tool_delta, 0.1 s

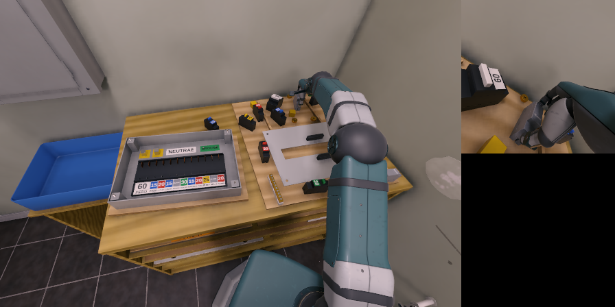R 327 537 742, 8 97 22, 10 -22 97, 38, tips 15 10 125, 15 82 126, 6 43 71. Base. Head 29 53. Camera 597, 0 79 61, 100 0 0

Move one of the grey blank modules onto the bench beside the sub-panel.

R500500500500500500485t500514499i501487499m500500496 B500500500
